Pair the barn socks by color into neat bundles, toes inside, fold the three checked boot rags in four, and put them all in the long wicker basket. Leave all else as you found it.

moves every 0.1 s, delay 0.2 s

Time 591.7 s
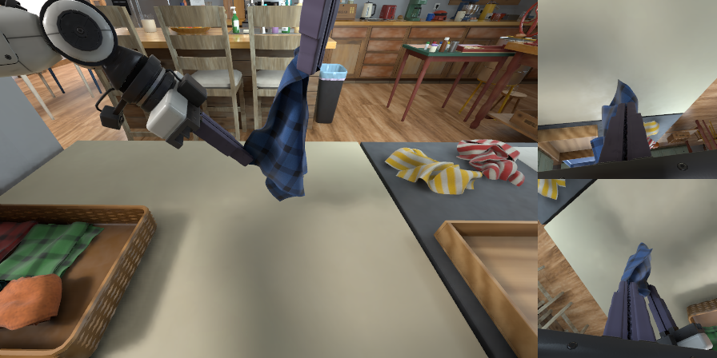C540 R514515322494595532439522424002e580472261 L489555331561577520478492597002e389507270 E500540

R505507497501490504500 L484491496502502507500
R505507498501490505500 L484490495502502507500
R505506498501490505500 L486490494502501508500
R503506497501490505500 L487491494501501508500
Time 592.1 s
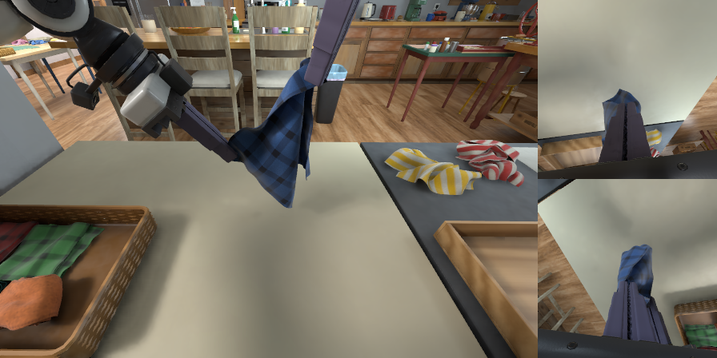C540 R516518321483593532450520416002e590476260 L482551329553583520481488597002e388503267 E500540

R503506497501490505500 L488491495501502507500
R502507498501491504500 L490490495502502507500
R501507497501491504500 L492490494502501507500
R501506496501492504500 L493489493501501507500
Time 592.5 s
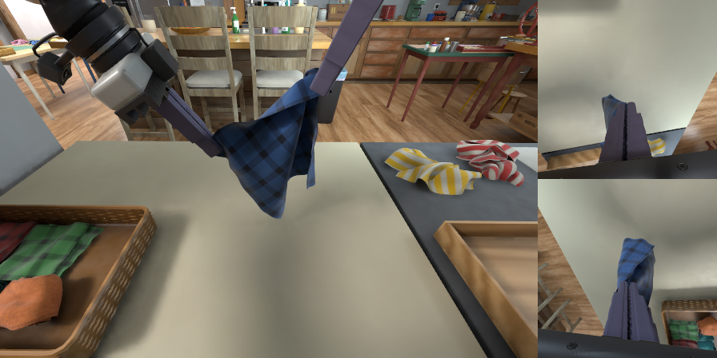C540 R518521320471591531462519409002e599481260 L476547326544587521485484597002e389500265 E500540

R501507497501492504500 L493488493501502507500
R501508497501492504500 L492488493502502508500
R501508497501492504500 L492488492502501508500
R501507496501491504500 L493488492501501507500e506487493
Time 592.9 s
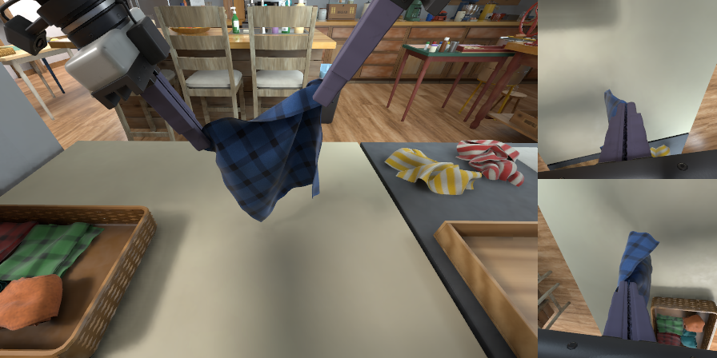C540 R518524319462588528473519406002e605487261 L473542323535591523489480597002e391495264 E500540

R500507496501491504500 L494488492501502507500
R500507497501492504500 L494489493502502507500
R501507497501492504500 L494489493502501507500
R501506498501492504500 L495490494501501507500
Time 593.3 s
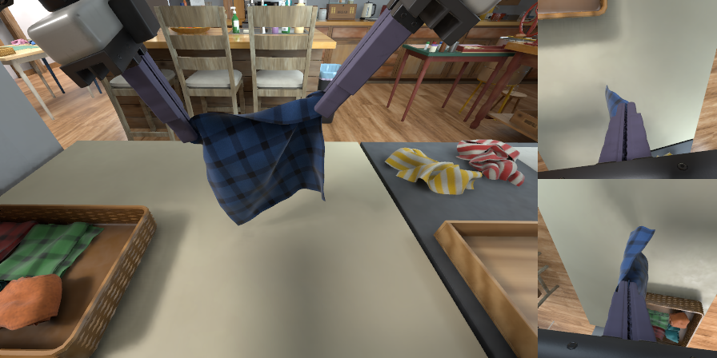C540 R518527317453585525484519403002e610492261 L470536320525594524494477597002e393490261 E500540

R501505498501492504500e508509499 L496491495501501507500
R500504498501492503500 L497494495502502508500
R500503498501492503500 L497495496502502507500
R500502499501495502500 L498497498501501504500
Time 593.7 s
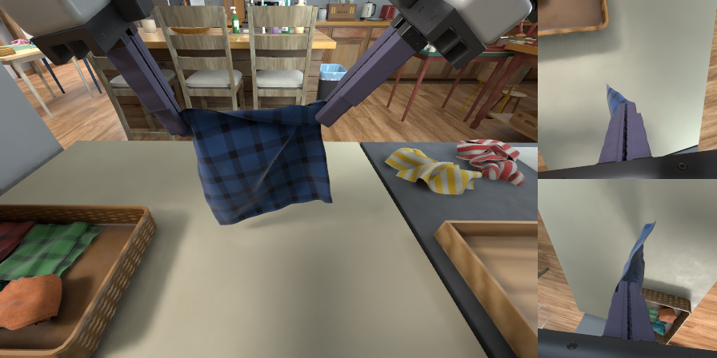C540 R519529316446582520494520402002e614497261 L468532317515595526498474597002e396486260 E500540

hold
R500500500
hold
hold
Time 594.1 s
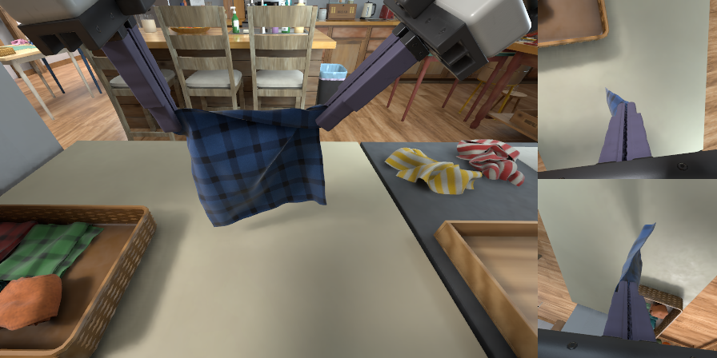C540 R518530316443580517500521402002e615499262 L467531316510596527500473596002e398485260 E500540

hold
hold
hold
hold
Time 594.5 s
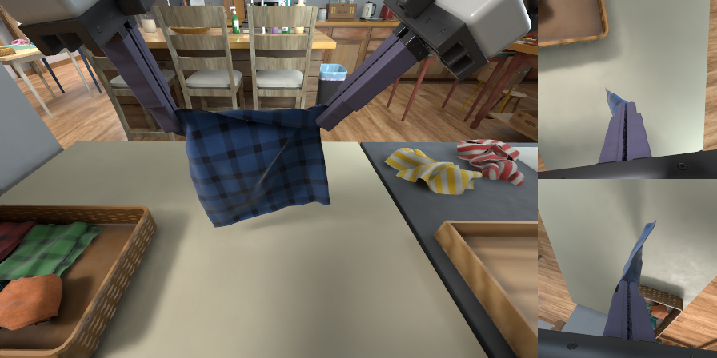C540 R519530316443580518499521402002e615499262 L467531316511596527500473596002e398485260 E500540

hold
hold
hold
hold
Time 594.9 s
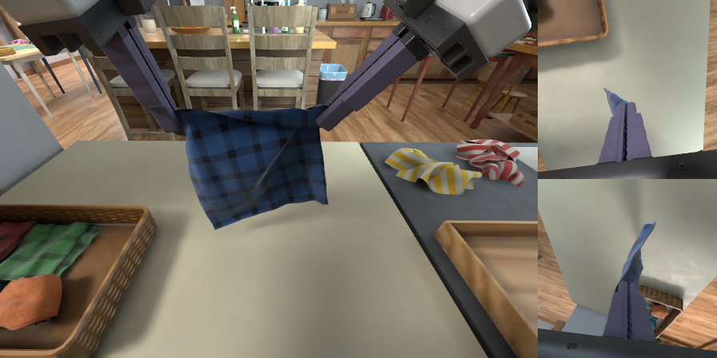C540 R519530316443580518499521402002e615499262 L467531316511596527500473596002e398485260 E500540

hold
hold
hold
hold
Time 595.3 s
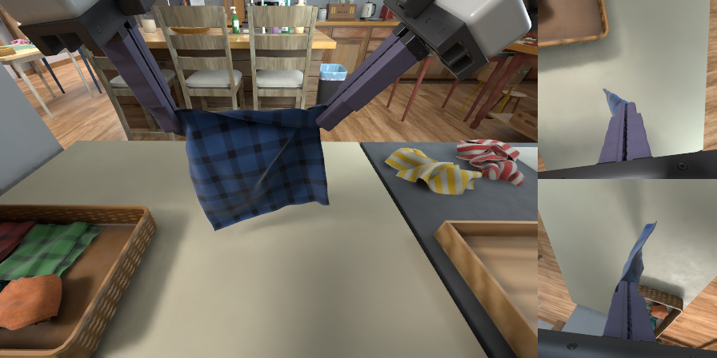C540 R519530316443580518499521402002e615499262 L467531316511596527500473596002e398485260 E500540

hold
hold
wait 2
R500506499499499502500 L500501499500500501500
R499512497497499503500 L500502498500500502500
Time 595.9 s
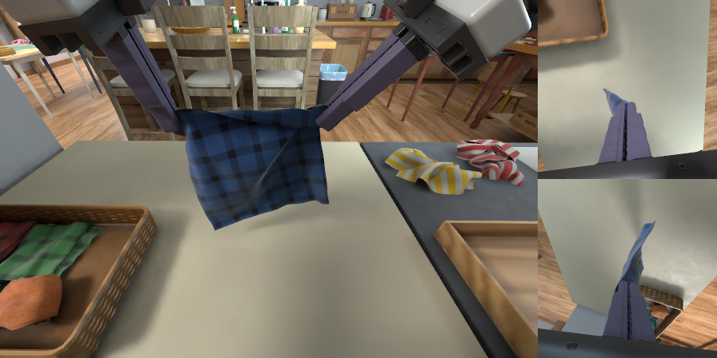C540 R519530316443580518499521402002e615499262 L467531316511596527500473596002e398485260 E500540

R498517495496499504500 L501503496500499502500
R497520495496499504500 L500503495500499502500
R498523495497499504500 L500504495500500502500
R498525495497500504500 L500504495500500503500
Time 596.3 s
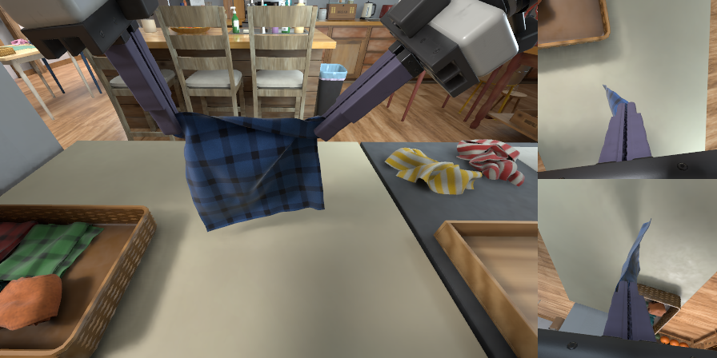C540 R518536315439578513500517401002e618504262 L467533315508596527500473596002e398484260 E500540

R498524496496500504500 L501505495
R499522497496499503500 L500505496500499502500
R500519500498499502500e503507500 L499508500
R500516503 L500511504
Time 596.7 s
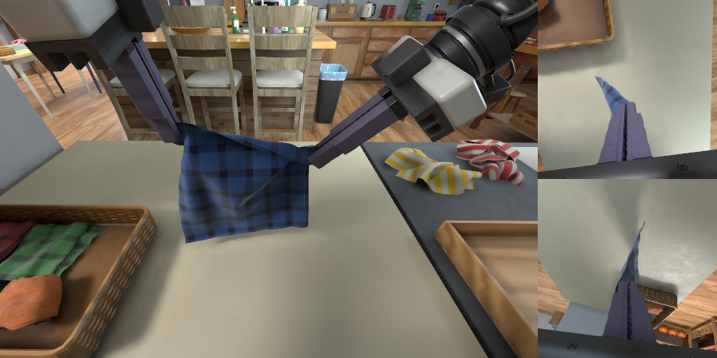C540 R517546313434574509499512401002e621510262 L467535313505596527500473596002e399484260 E500540

R501515507 L500513507
R501516509 L499514509
R501516511 L499516511
R501517513 L499517514
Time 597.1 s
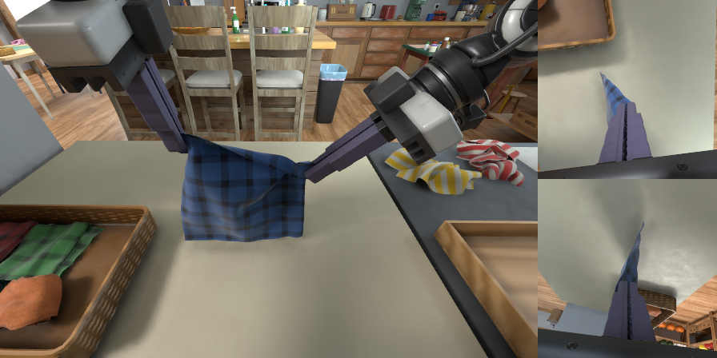C540 R517553314433573508500511401002e621512263 L467540315504596527500473596002e399485262 E500540

R501518515 L499519516e502505508
R501519517 L500519519e503504508
R501519518 L500519520
R501519519 L499520521
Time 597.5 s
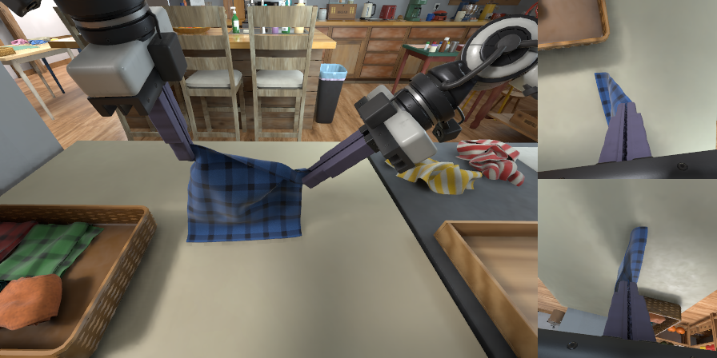C540 R517561320433573508500510401002e619515267 L467548321504596527500473596002e400488266 E500540

R501519520 L499520522
R501519521 L499520524
R501519521 L500521526
R501519522 L500521527
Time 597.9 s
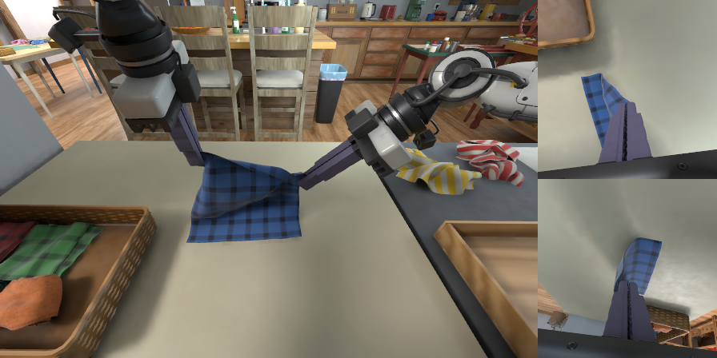C540 R517569328433574508500510401002e616519272 L467556330504596527500473596002e403492271 E500540

R501519522 L500521527
R501518521 L499521528
R501517521e488506511 L499521529502500499500e508511512
R500516521499500500500 L500522529e508511511
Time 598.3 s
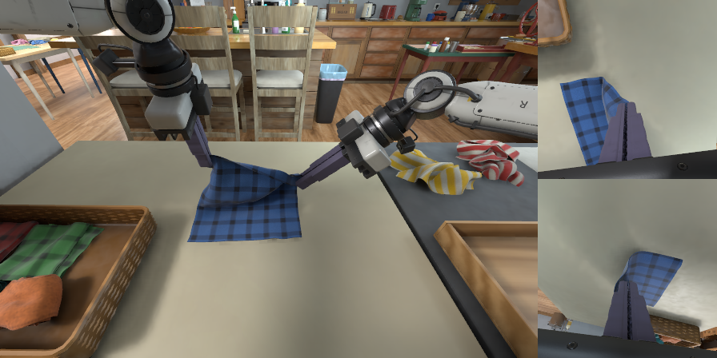C540 R517578338433574507500510401002e612523277 L468565341504596527500473596002e406497278 E500540

R501516520 L500522529502501499500e508514512
R501516519499501500500 L499521529502501499500e508516512
R501513516498501499500 L500517525503501498500e506514510
R500509513 L500513519
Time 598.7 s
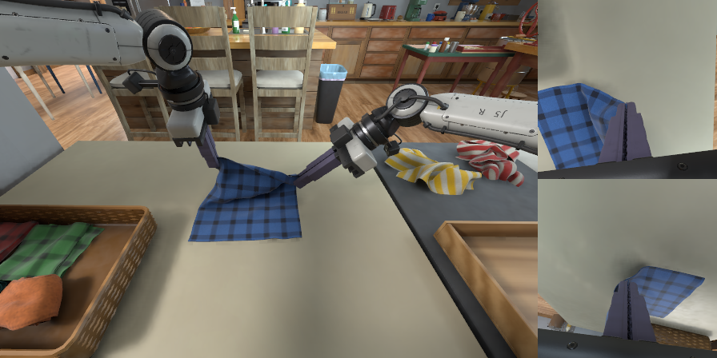C540 R517585347433574506500509400002e606527283 L467575354505596528501472596002e411503284 E500540

R500505507 L500507510502500499500
R500502502500500500500 L500502503
hold
hold
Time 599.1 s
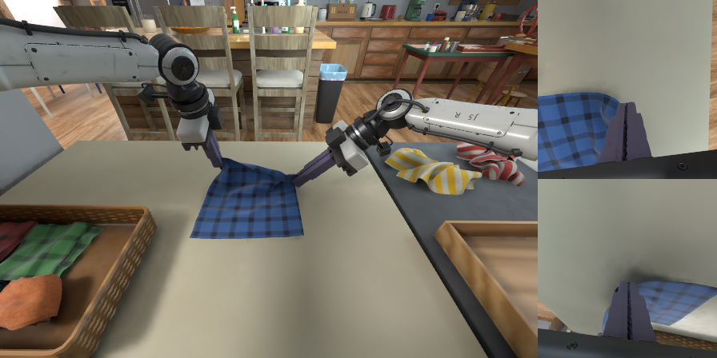C540 R517588351433574506500507400002e603529285 L467580361507595531500469595002e412506285 E500540

R500497497495500500500 L499498498500501500500
R500493494491500500500 L498496494
R499490492490500500500 L498493491501502500500
R498489491490500500500 L498492490
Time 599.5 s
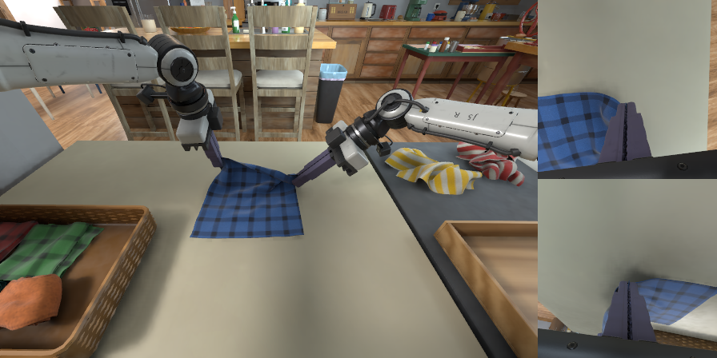C540 R517587351433574502499502400002e601528286 L467579360507595531501469595002e410506285 E500540

R498489490490499500500 L497493489501502499500
R498490489490499500500 L497495488
R498491487490500500500 L497497486501502499500
R499493485489500500500 L498499484501502500500
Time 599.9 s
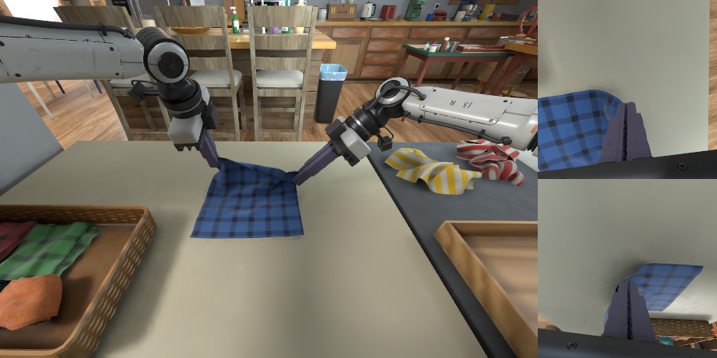C540 R516583346433574491500487401002e598527288 L466576355509594532503467594002e406504281 E500540

R499495483489500500500 L498499482502502499500
R499496482489500500500 L497499481502502499500e486494487
R499496482489500500500 L497500480502502499500
R499498482489500500500 L498501479502502499500
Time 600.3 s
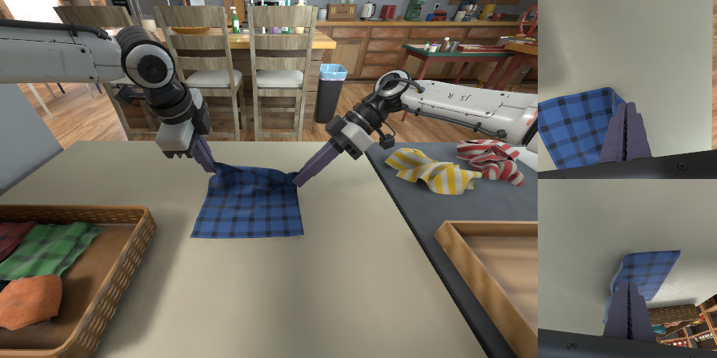C540 R516580340433571479500472404002e597527288 L465575348511593535505465593002e399502277 E500540

R499501482489500500500 L498504478502503499500
R500503482490499500500 L498507478502503499500
R499506482490499500500e500503500 L498510478503503499500
R499508482490500500500e501503500 L498512478503503499500
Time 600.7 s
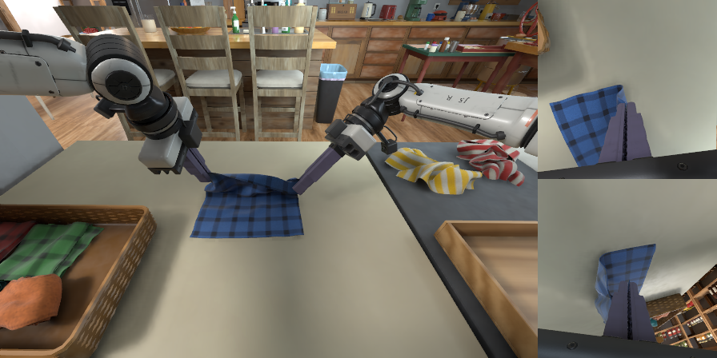C540 R515579332433567468499457410002e598528288 L464576339513592538508461592002e393502271 E500540

R499510482491500500500 L499515478502503499500
R500513484492500500500 L499516480502503500500
R500512487493500500500 L499515482502503500500
R499510489493500500500 L500513486501502500500
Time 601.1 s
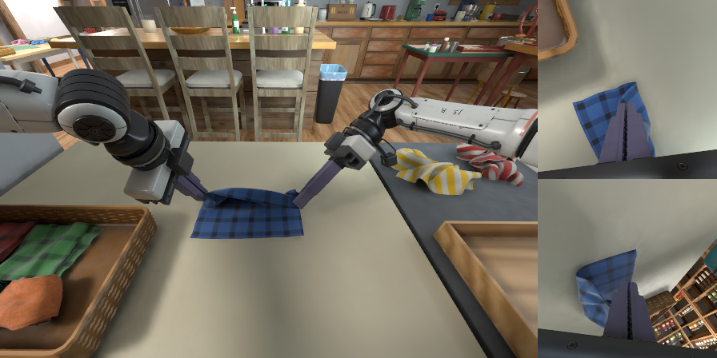C540 R515584324433562459500445417002e598531288 L463582329516590541512457589002e387505267 E500540

R499506494 L500508492
hold
hold
hold
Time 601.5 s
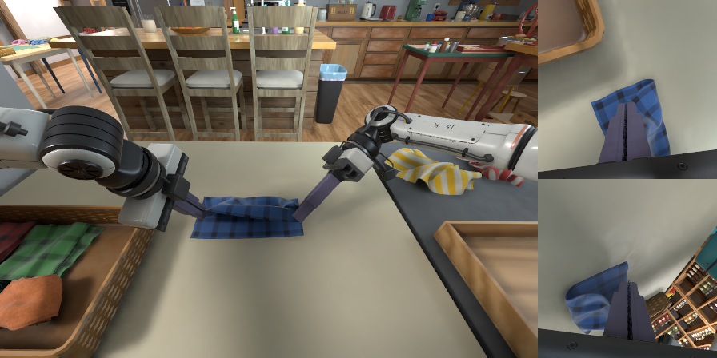C540 R515587320433558455500438421002e598533288 L463587324517589542514456588002e386506266 E500540

hold
R500502499498499499500 L500502498502501500500
R500504498497499498500 L500505496503501500500
R500506498496499498500 L499508495503500500500e495508499
R501506498497499498500 L499509494e495512501
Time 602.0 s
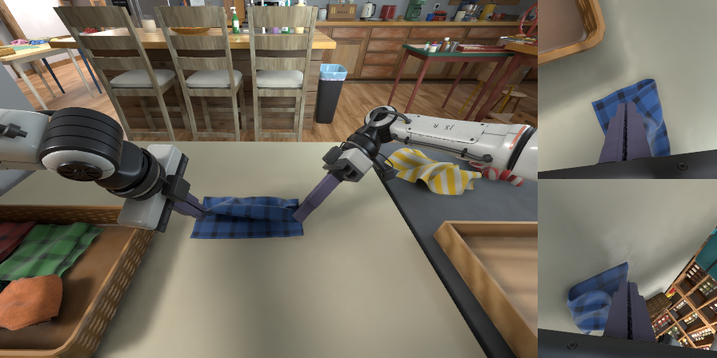C540 R515588320434558453500437422002e597534289 L463587324518588543514454588002e385507266 E500540

R500506498497498498500 L499508495502500500500e496512501
R500505498497498498500 L500506496503500500500e496511501
R500504498 L500505496e495511500
R500503499498499499500 L500504496502500500500e497509500
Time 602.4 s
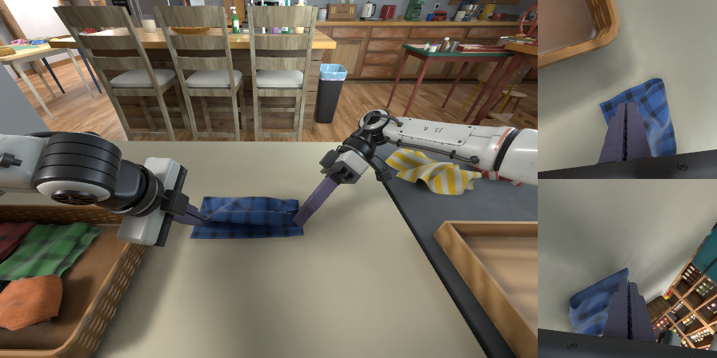C540 R515590319436558449500434425002e594535290 L463591321517587546514451586002e383512266 E500540

Le498505500
R500501500
L500501500
hold
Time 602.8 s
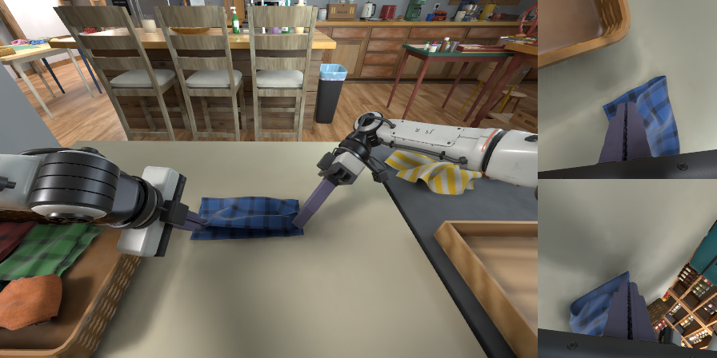C540 R515591319438557447500432427002e593535291 L463592320517586549514449585002e382514266 E500540

hold
hold
R500500502 L500501502501499502500
R500500504 L500501504502498504500e508502510
R500500505499499500500 L500501506502497505500e509507513
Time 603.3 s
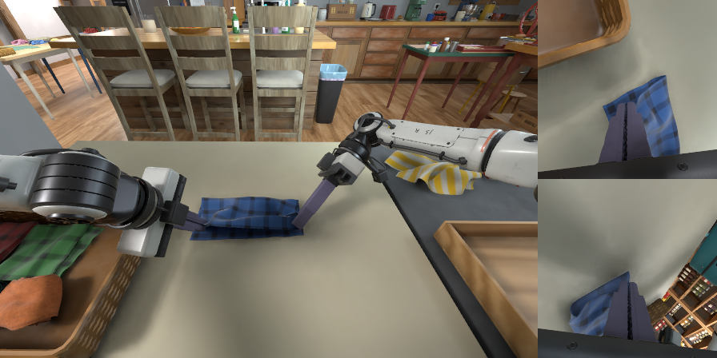C540 R515591319438558447500432427002e592536291 L463592320516586549514449585002e383514267 E500540

R500500506 L500500507502497505500e508510513
R500500507499500500500 L500501507502497505500e509515514
R501500507 L500501507502497505500e508521514
R500500506 L500501506503497505500e507523513
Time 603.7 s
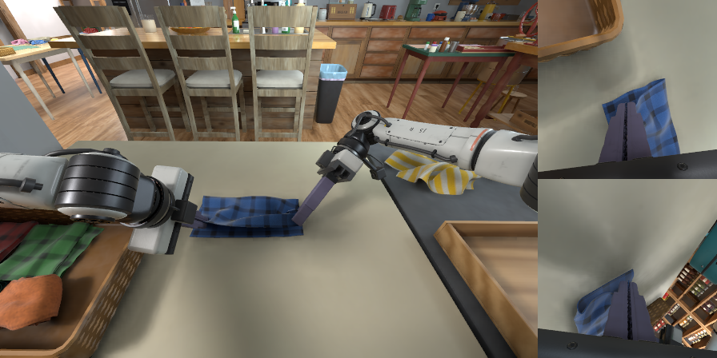C540 R515591322438557446500431427002e589536293 L463593323507585552514448584002e386519273 E500540

R500500505 L500501504502497504500e507521511
L500500502501498503500e504513507
R500500500499500500500
L500500501501500500500
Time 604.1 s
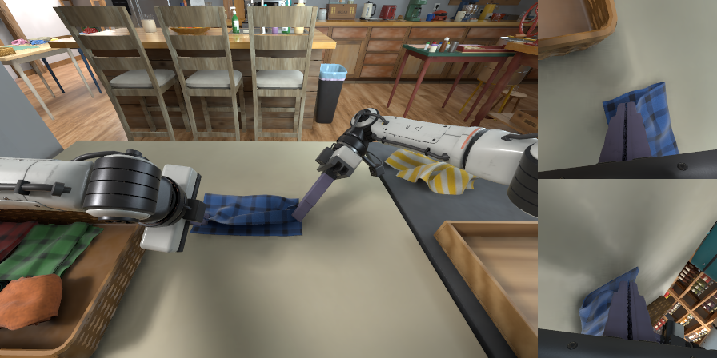C540 R515591324438557446500431428002e587537293 L463593325500584554514447583002e389527278 E500540

hold
hold
hold
R500500497 L499500499499503499500
R499500494 L498500498498505499500
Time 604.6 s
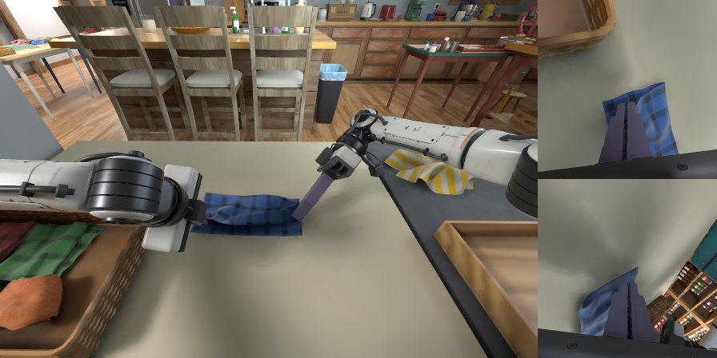C540 R515591324438556445500431428002e587537293 L463593325500584555514446583002e389527278 E500540

R499500492 L497500497498506499500
R499500492500500500510 L497499496498506499510
R500499494500500500507 L498499495498506499509
R500498496500500500515 L499499495497506499520
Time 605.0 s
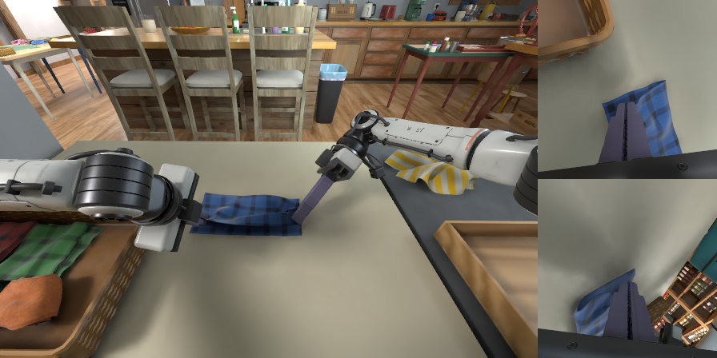C540 R515591321438557446500431428002e590536292 L462593324505585552519448583002e385527273 E500540

R501498498 L498498494497506499500
R501497499500500500512 L499498493497506499511
R504496500502500500500 L499498490496506500500
R508497500504500500500 L500498488495506501500
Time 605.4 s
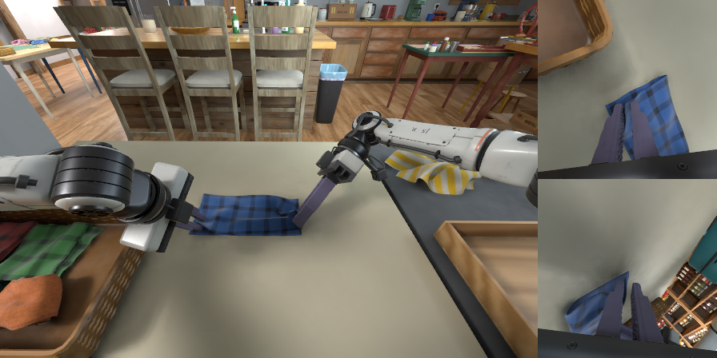C540 R515590319438556446500431428018e591536291 L461592321511587548526451583023e381528269 E500540

R512496501504500500500 L500497486495506501500
R514495502504500500500 L499497485496506501500
R515494502505500500500 L499497487496506501500
R515494501505499499505 L500496489495507501504
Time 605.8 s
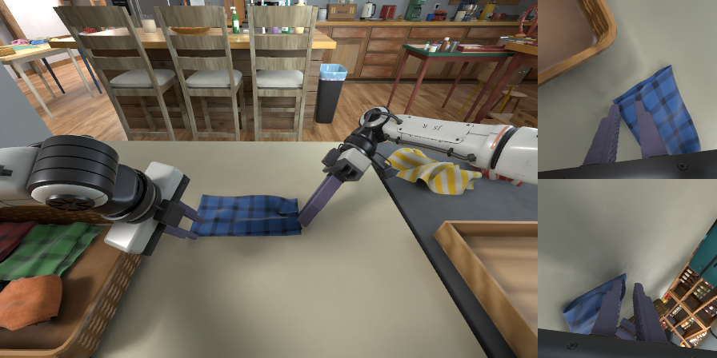C540 R519589320438559449500435424018e596533289 L461591316514590541534457583023e379527267 E500540

R515492501507498497500e510485493 L501492493494508502500
R514489500509497495507 L501488496494508504507
R514486499510497494500 L501484497494508505500e508486507
R514485500510497494500 L501482498495508504503e509486506
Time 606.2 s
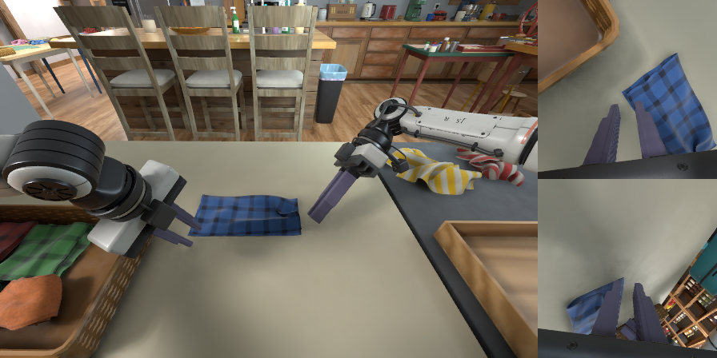C540 R525585320441566454499443418022e601527286 L461588312516593532545464582030e380525267 E500540

R513485500510497494500 L502481498495508504500e509488507
R512486500510496494505 L502482498494508504503e510489508
R510488500509496494500 L502484498494508504500
R508491500509497494500 L501488498495507504500
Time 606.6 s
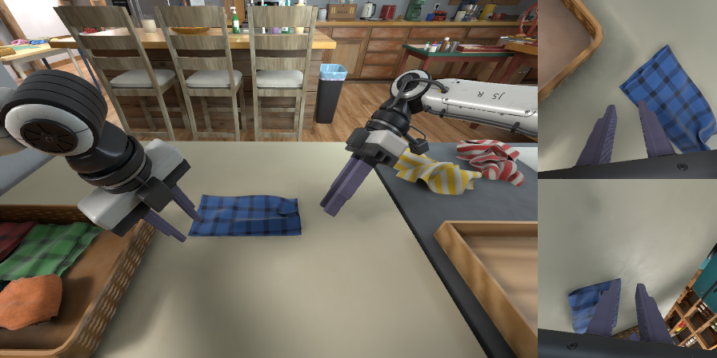C540 R531579320449578463499456410030e606520281 L462580311513597523557474578036e383519270 E500540

R504495500506498496500 L501494499497505502500
R501498500
hold
hold
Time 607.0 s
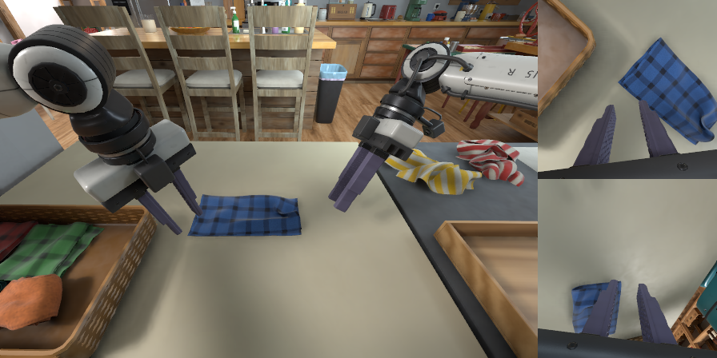C540 R534576320456585470500466406030e607516279 L463576310511598515565481574036e386517272 E500540

R494501502503499496500 L500500500
R487502505506498491500
R481502506507497489500
R479502507508497490497
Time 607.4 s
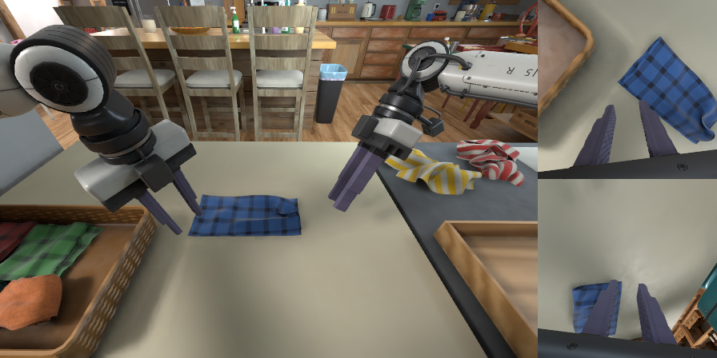C540 R532576321460587472499469405030e603514281 L463576310511598515565481574036e386517272 E500540

R479503508508497490497
R480503508508498490500
R484505506508498490500
R488507505508499491500e478485503
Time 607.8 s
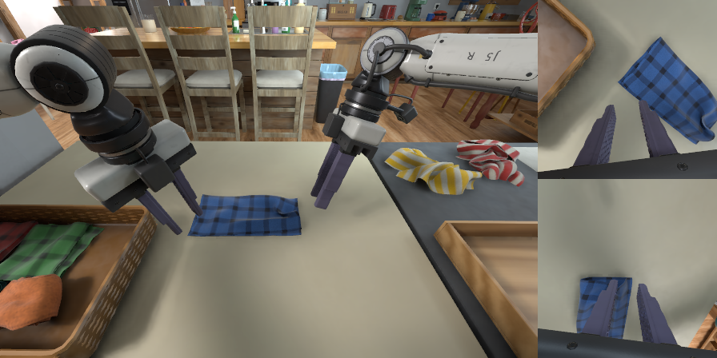C540 R523577324476595481500480402027e592508285 L463576310511598515564481574036e386517272 E500540

R489509504508500491500e480488502
R490510504508499491500e480491503
R492511503507499491500
R494511503507499492500
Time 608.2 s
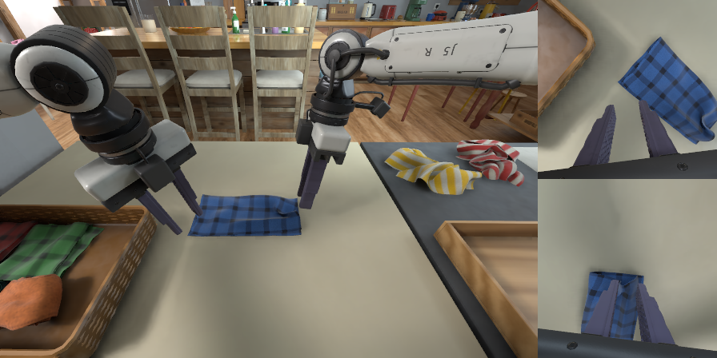C540 R518580326490599492499492400027e583503287 L463576310511598515564481574036e386517272 E500540

R496513502505500495500
R498516501
R499518500
R499516500
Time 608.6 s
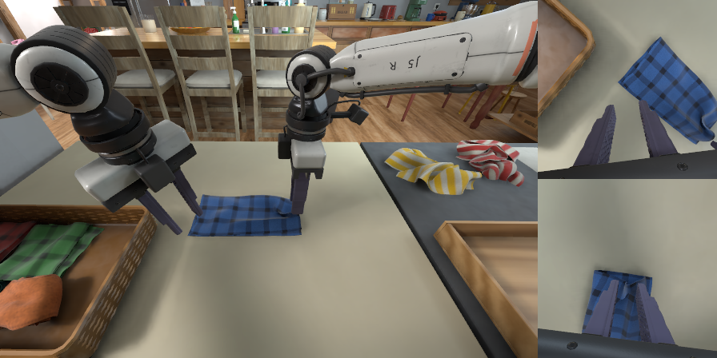C540 R515586327500600501499501400027e577503288 L463576310511598515564481574036e386517272 E500540

R499514500
R500511500
R500508500
R500506500
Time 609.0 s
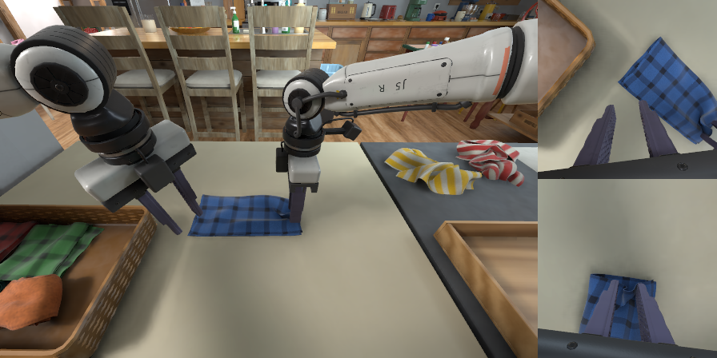C540 R515593327500600500499500400027e577505290 L463576310511598515564481574036e386517272 E500540

hold
R500501500
hold
hold
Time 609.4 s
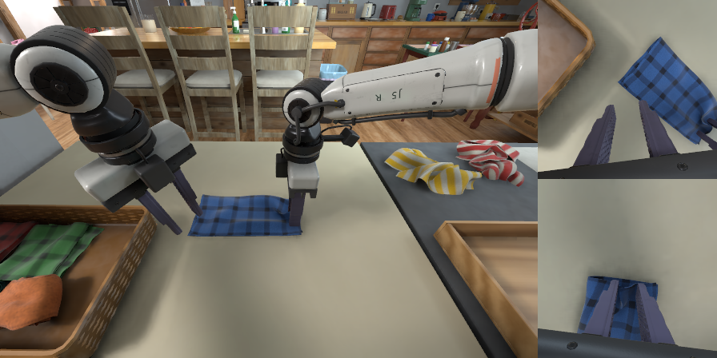C540 R515595327500600500499500400027e577506290 L463576310511598515564481574036e386517272 E500540

R500501501500500500506
R500501503500500500511
R500501503
R500501503500500500508
R500501503
R500501503500500500504
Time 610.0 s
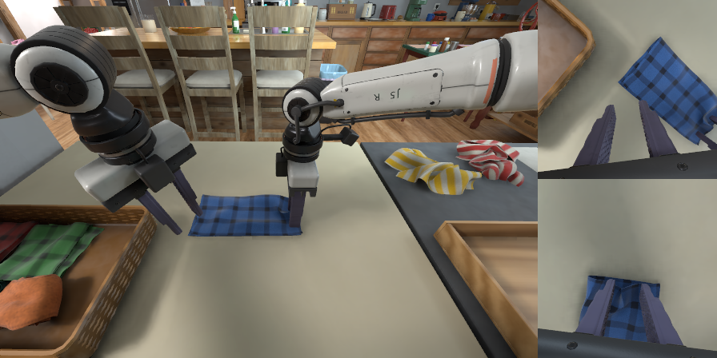C540 R515595328500600500499500400043e576507290 L463576310511598515564481574036e386517272 E500540

R500501503
R500501504500500500505
R500501504
R500501503500500500505
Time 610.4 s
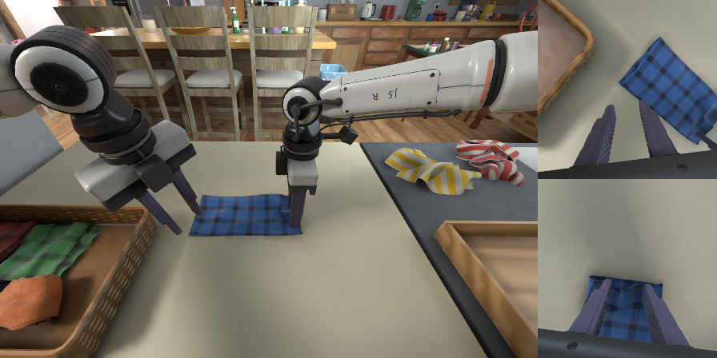C540 R515595330500600500499500400052e576507291 L463576310511598515564481574036e386517272 E500540

R500501503
R500501503500500500505
R500501503
R500501503
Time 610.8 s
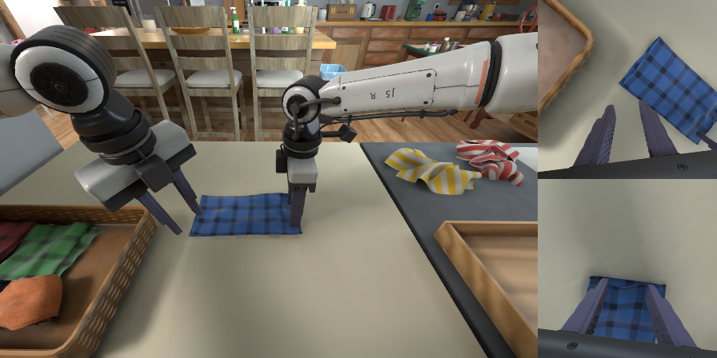C540 R515595331500600500499500400062e575508291 L463576310511598515564481574036e386517272 E500540

hold
hold
hold
R500498500 L501500502499503501503
R501494500500500500497 L502499503499507502504
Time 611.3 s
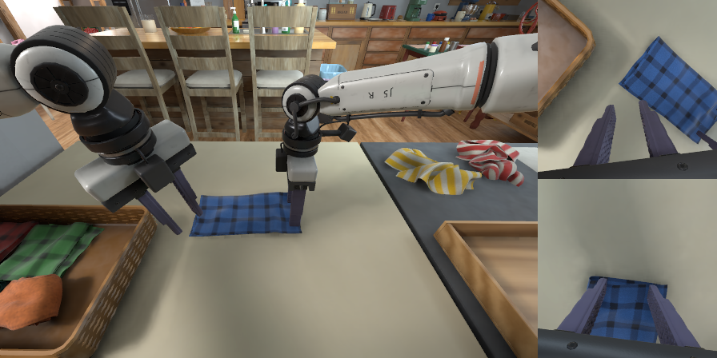C540 R515595332500600500499500400062e575508291 L463576310511598515564481574036e386517272 E500540

R502488500 L503499504499508502500
R504483498 L504498505499508501506
R506481498 L505498506499508501500
R508480497501499500496e507487492 L505498507499508502500
